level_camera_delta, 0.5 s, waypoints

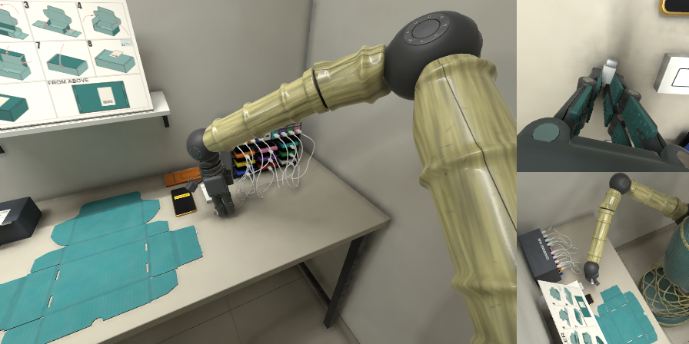R -105 504 539, 17 98 2, -16 1 99, 15. Base. Camera 533, 0 56 83, 100 0 0

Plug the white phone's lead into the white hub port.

R659442476500558500485 B500500500
